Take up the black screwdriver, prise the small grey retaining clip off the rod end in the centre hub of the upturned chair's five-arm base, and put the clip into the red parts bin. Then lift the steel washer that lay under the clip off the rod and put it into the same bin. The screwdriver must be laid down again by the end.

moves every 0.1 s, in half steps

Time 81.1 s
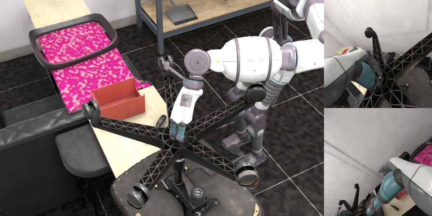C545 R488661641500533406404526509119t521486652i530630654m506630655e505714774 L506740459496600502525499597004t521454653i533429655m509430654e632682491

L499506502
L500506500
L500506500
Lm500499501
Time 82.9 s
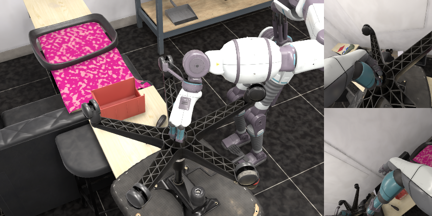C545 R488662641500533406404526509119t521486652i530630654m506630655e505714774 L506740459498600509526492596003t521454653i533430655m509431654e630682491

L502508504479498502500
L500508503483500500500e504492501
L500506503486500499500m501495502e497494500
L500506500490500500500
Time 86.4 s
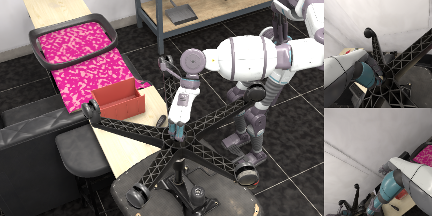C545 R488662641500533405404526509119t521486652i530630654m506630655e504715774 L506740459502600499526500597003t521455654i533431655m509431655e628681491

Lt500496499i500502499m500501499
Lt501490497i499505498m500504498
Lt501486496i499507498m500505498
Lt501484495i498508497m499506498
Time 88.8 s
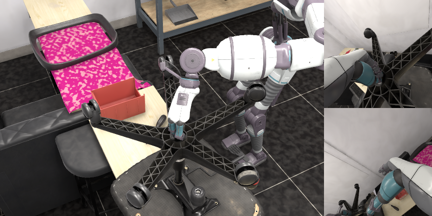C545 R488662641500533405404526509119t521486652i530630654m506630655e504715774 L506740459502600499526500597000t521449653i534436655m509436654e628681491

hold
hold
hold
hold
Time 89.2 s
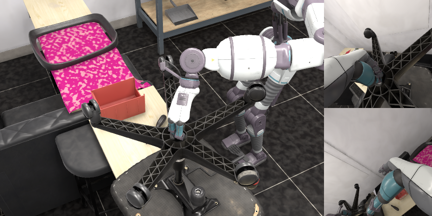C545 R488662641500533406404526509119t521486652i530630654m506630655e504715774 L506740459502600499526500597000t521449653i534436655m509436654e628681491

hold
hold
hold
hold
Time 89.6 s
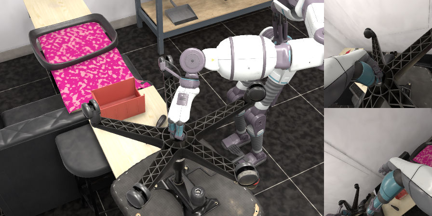C545 R488662641500533406404526509119t521486652i530630654m506630655e504715774 L506740459502600499526500597000t521449653i534436655m509436654e628681491

hold
hold
hold
Lt500494498
hold
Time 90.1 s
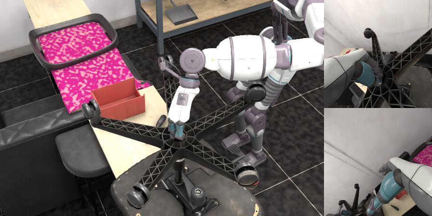C545 R488662641500533406404526509119t521486652i530630654m506630655e504715774 L506740459502600499526500597000t521449653i534436655m509436654e628681491

hold
hold
hold
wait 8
Lt501495498
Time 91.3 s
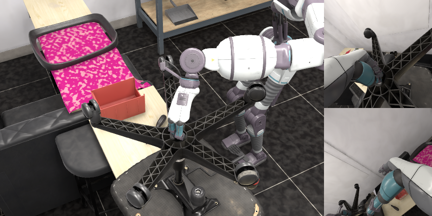C545 R488662641500533406404526509119t521486652i530630654m506630655e504715774 L506740459502600499526500597000t521449653i534436655m509436654e628681491

Lm500501500
hold
hold
L501500498500500497500
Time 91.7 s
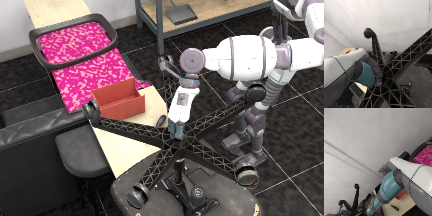C545 R488662641500533406404526509119t521486652i530630654m506630655e504715774 L506740459502600499526500597000t521449653i534436655m509436654e628681491

L501498498t500498500i500501500m499500500
L501496498499500494500t500501500i500500499m500499500
Li500499500
L501500498498500496500t500502500i500497500m501497500
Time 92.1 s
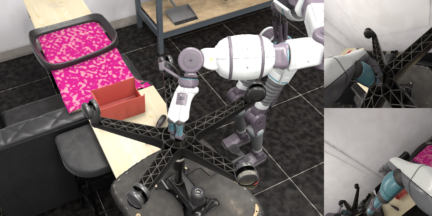C545 R488662641500533406404526509119t521486652i530630654m506630655e504715774 L506739459505600499526500597000t521450653i534435655m509435654e627680492

Lt500505500i500494500m500494500
L500502500t500504500
hold
L499504502
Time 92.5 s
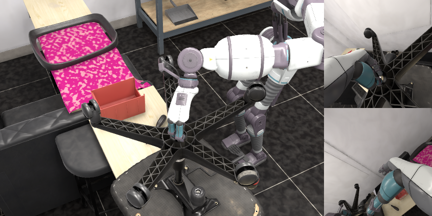C545 R488662641500533406404526509119t521486652i530630654m506630655e504715774 L506739459506600498526500597003t521454653i534430654m509430654e626680492

L500506500m500499501
L500508500
L500506500
L500506500
Lm501499500
hold
Lt500501501
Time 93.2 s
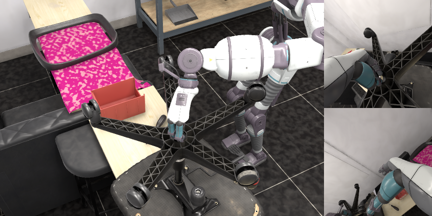C545 R488662641500533406404526509119t521486652i530630654m506630655e504715774 L506740459505600498526501597004t521454653i534430654m510429654e626680492

Lt500500501i500501500m500501500
L501506498t500496500i500504500m500505500
L504508498t500495500
Li500505500m500505500
L505508496t500496499i499501500m499501500
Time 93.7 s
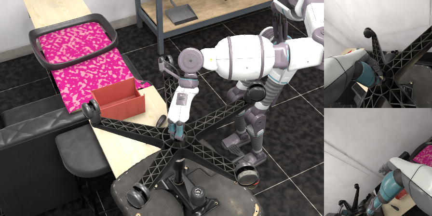C545 R488662641500533405404526509119t521486652i530630654m506630655e504715774 L506740459505600498526500597000t521452654i534432655m510433654e627680491

Lt501491497i499505498m499503498
Lt501490497m499503498
L504508495
Lt501494498i499504499m500502500
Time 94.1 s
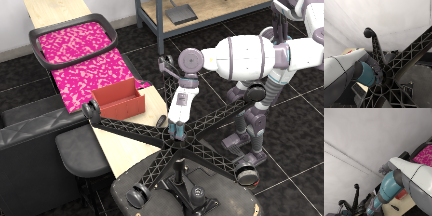C545 R488662641500533406404526509119t521486652i530630654m506630655e504715774 L506740459505600498526501597000t521449653i534433655m509436653e627681491

hold
hold
L502502497503500500500t501496499i499503499m500501499
L502496497503500502500t500498500i500501500m500500499e504492501
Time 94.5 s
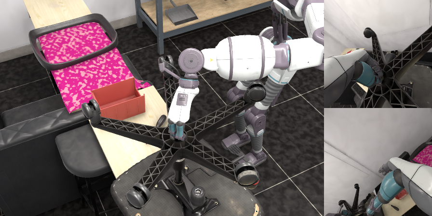C545 R488662641500533406404526509119t521486652i530630654m506630655e504715774 L506740459505600499526500597000t521449653i534433655m509436654e627681491

L501494498503498502500t500499500i500499500m500499500
L500494500503498502500t500500499
L499500502505500504500t500502500i500497500m500498501
Lt500506500i500495500m500494500
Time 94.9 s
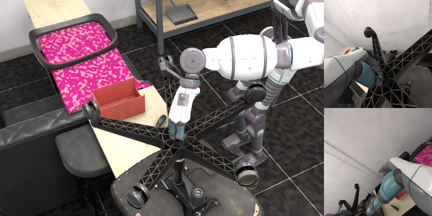C545 R488662641500533406404526509119t521486652i530630654m506630655e505714774 L506739459502600502525498597000t521450653i534432655m509434654e628680491

L499502502i500496500
L499504502m500496500
L499506502
L500506500
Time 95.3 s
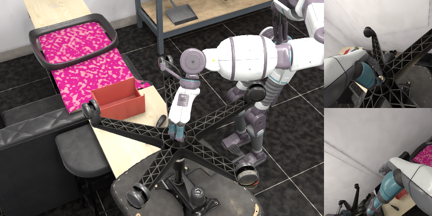C545 R488662641500533406404526509119t521486652i530630654m506630655e505714774 L506740459502600502525498597006t521455653i534428655m509429654e628680491

L500508500
L500508500
L500508500i499500500
Lm500499501
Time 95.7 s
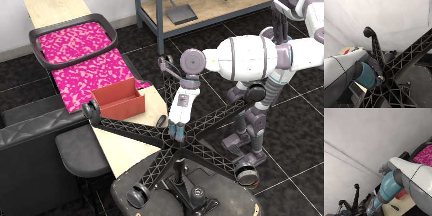C545 R488662641500533405404526509119t521486652i530630654m506630655e505714774 L506740459502600501525498597006t521455653i534429655m509429654e628680491

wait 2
Lt500499500i500501500m500500501
Lt500496500i500505500m500504500
hold
Lt500496500i500505500m500504500
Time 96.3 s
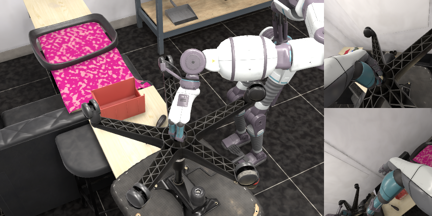C545 R488662641500533406404526509119t521486652i530630654m506630655e505714774 L506740459502600501525498597000t521452653i534431655m509432654e628680491

Lt500499500i500502499m500499500
Lt500497499i499503499m500500499
Lt501495498i499504498m500501499
Lm500502499
Lm500502500
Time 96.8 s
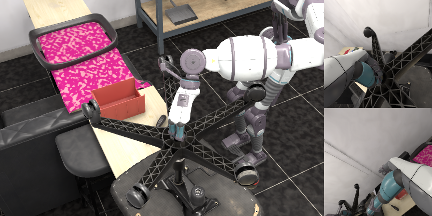C545 R488662641500533406404526509119t521486652i530630654m506630655e505714774 L506740459502600501525498597000t522450652i533433654m509434653e628680491

hold
hold
L500506500
L500504500
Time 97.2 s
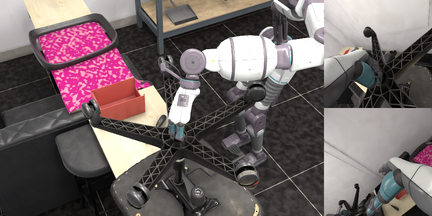C545 R488662641500533406404526509119t521486652i530630654m506630655e505714774 L506740459502600501525498597000t522450652i534433654m509435653e628680491

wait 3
L501502498
hold
L500500497
hold
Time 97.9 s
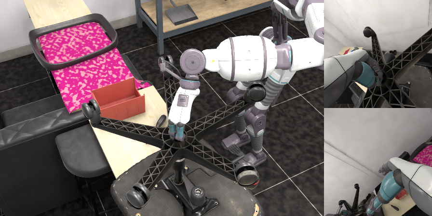C545 R488662641500533406404526509119t521486652i530630654m506630655e505714774 L506740459502600502525498597000t522450652i533433654m509435653e628680491

Lt500497499
L500500500
hold
hold
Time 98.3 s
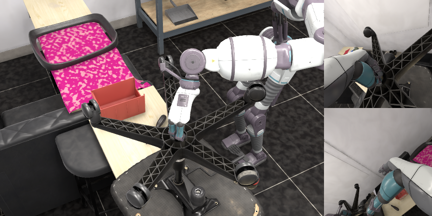C545 R488661641500533406404526509119t521486652i530630654m506630655e505714774 L506740459502600502525498597000t521450652i533433654m509435653e628680491

L502502501t500498500i500502500
L500502503m500499500
L502502504t500499500
L501502506
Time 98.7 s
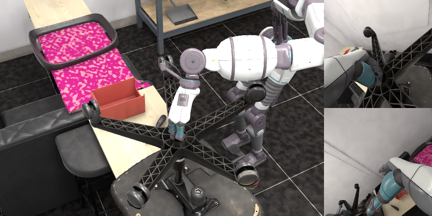C545 R488662641500533406404526509119t521486652i530630654m506630655e505714774 L506740459502600502525498597000t521449652i534433655m509434654e628680491

Lm500501500
Lt500499500
hold
Lt500498500i499504499
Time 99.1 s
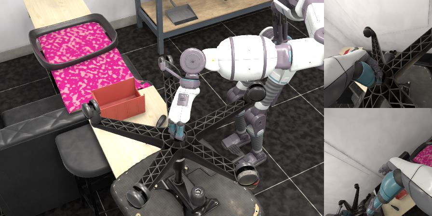C545 R488662641500533406404526509119t521486652i530630654m506630655e505714774 L506740460502600502525498597000t521449653i534432655m509434654e628680491

Lt501496498i499505498m500502499
Lt501491497i498507497m500504498
Lt501491496i498507497
L501500498t501491497i498507497m499504498
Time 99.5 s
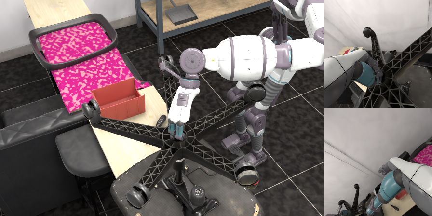C545 R488662641500533406404526509119t521486652i530630654m506630655e505714774 L506740460502600502526498597000t522447652i534433655m509435653e628680491

L501500496t501491496i498508497m499505498
Lt501490496
L501502496
Lt501491497i498506498m500504498
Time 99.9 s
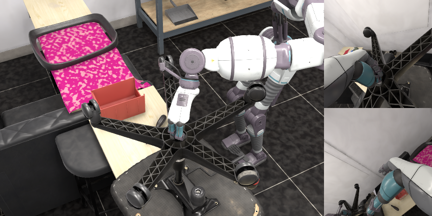C545 R488662641500533406404526509119t521486652i530630654m506630655e505714774 L506740459502600502526498597000t522446651i534435654m508436653e628680491

Lt501494498i499505498m500502499
Lt501493498m500503499
Lt500497499i499503499m500501499
Lt500499500i499502500m500500499
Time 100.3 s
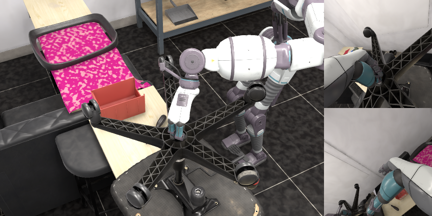C545 R488662641500533406404526509119t521486652i530630654m506630655e505714774 L506740459502600502525498597000t522447652i534434654m509435653e628680491

Lm500501500
Li499502499m500501500
Li499502499
Li499503499
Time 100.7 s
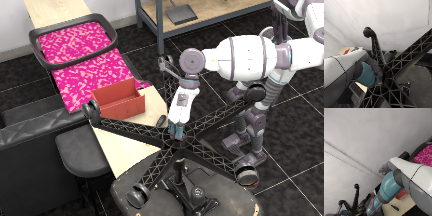C545 R488662641500533406404526509119t521486652i530630654m506630655e505714774 L506740459502600502525498597000t522448652i533434655m509435654e628680491

Lt500497499
hold
hold
hold
L502502501
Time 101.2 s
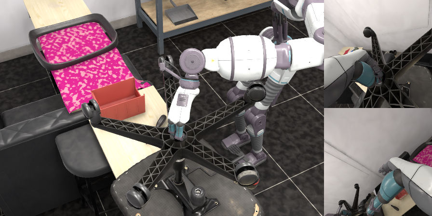C545 R488662641500533406404526509119t521486652i530630654m506630655e505714774 L506740459502600502525498597000t522448652i533434655m509435654e628680491

hold
L504502501499500502500
L505502504496500505500
L505502504491500509500
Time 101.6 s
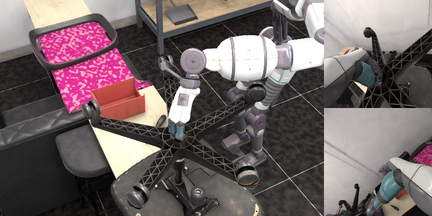C545 R488662641500533406404526509119t521486652i530630654m506630655e505714774 L506740459501600501526499597000t522447652i534434655m509435654e629681491

L505502504489500509500t500497499m500502499
L506504505489500509500t500496499i499504498
L505504504493500507500t500495499i499505498
Lm500503499
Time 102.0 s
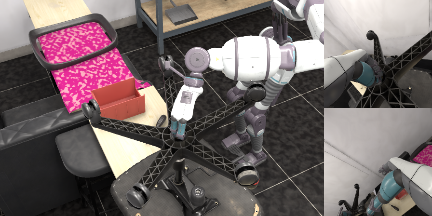C545 R488662641500533406404526509119t521486652i530630654m506630655e505714774 L506740460494600493525508596000t522447652i534433655m509435654e633682490

Lt500495498
L500502500
hold
L500502500502500497500t500497499i499505498m499502499
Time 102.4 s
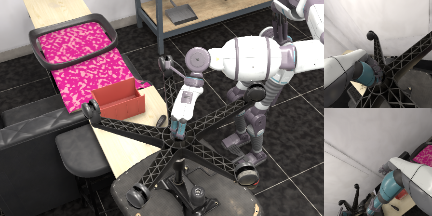C545 R488662641500533406404526509119t521486652i530630654m506630655e505714774 L506740460494600493525508596000t522446652i534433655m509435654e633682490

L500500500505500496500
L499500502506500495500t500498499
L500500503506500495500
Lt500499500i499504499m500501500
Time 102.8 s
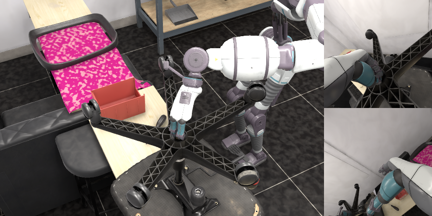C545 R488662641500533406404526509119t521486652i530630654m506630655e505714774 L506740460497600497526504597000t522447652i534433655m509435654e631682491

hold
L503498500501500498500
Lm500501499
hold
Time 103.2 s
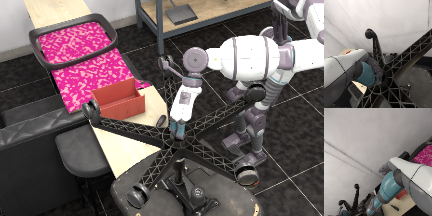C545 R488662641500533406404526509119t521486652i530630654m506630655e505714774 L506740460498600497526503597000t522447652i535433655m509435654e631681491

L502500501
L502500501502500497500
L500500500503500492500
L498500499503498490500e479488505
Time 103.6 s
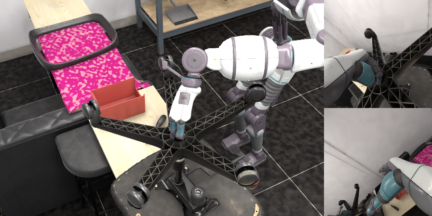C545 R488662641500533406404526509119t521486652i530630654m506630655e505714774 L506740460500600499526501597000t522447652i535433655m509435654e630681491

L498502499501498491500
L500502500502500494500
hold
hold
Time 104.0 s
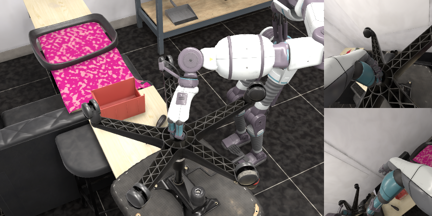C545 R488662641500533406404526509119t521486652i530630654m506630655e504715774 L506740460504600500526499597000t522447652i535433655m509435654e627680492

hold
L503502500498500499500
L503502500497500498500
L504502498
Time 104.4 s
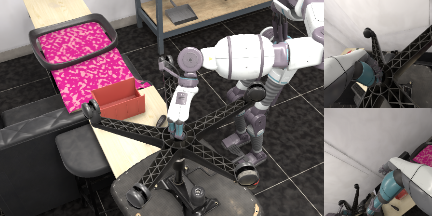C545 R488662641500533406404526509119t521486652i530630654m506630655e504715774 L506740460505600498526501597000t522447652i535433655m509435654e627680492

Lt499500500i499503499m501500500
L504502495498498499500m501500500
Lt500499500m500501500
Lt500497499i498504498
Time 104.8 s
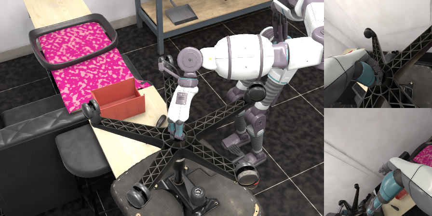C545 R488662641500533406404526509119t521486652i530630654m506630655e504715774 L506740459505600497525501597000t522448653i535433655m510435654e627680492

hold
hold
L503500500500500500500
L501500498499500502500
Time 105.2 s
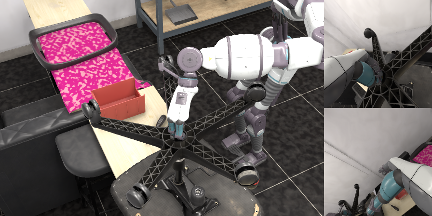C545 R488662641500533406404526509119t521486652i530630654m506630655e504715774 L506740459505600497525502597000t522448652i534432655m509435654e627680492

L501500496
L500498493
L499500492503500500500
L497500490504500498500
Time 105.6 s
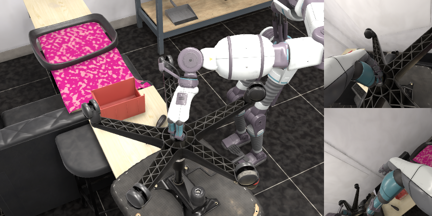C545 R488661641500533405404526509119t521486652i530630654m506630655e504715774 L506740459505600498525501597000t522448653i533435654m509435654e627680492

L497502490505500496500m500501499
L497502490504500498500
L497504493
L498504496
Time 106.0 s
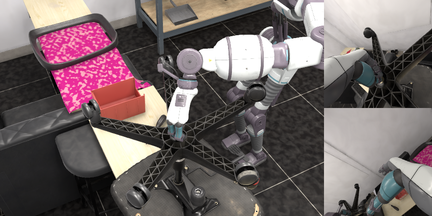C545 R488662641500533406404526509119t521486652i530630654m506630655e504715774 L506739457506600500525498597000t522448653i533435654m509436653e625680492

hold
hold
L500500503500500503500
L504498508501500506500t500499499i500501500m500499500
L504498508503500507500t500504500i500497500m500496500
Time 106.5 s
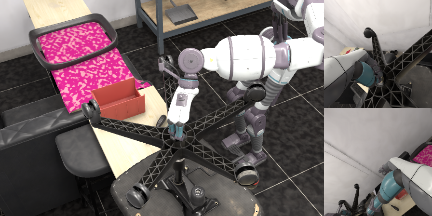C545 R488662641500533406404526509119t521486652i530630654m506630655e504715774 L506739458504600501525498597000t522448652i533435654m509435654e627680492

L504500505t500507501i500494500m500494501
hold
L499504502502500501500t500504501m500497501
hold
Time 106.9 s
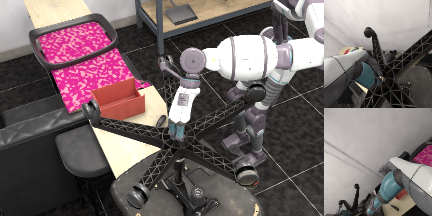C545 R488662641500533406404526509119t521486652i530630654m506630655e504715774 L506739459502600502525498597005t522455653i533429654m509429654e628681491

L500506500
L500504500
L500506500
L500506500
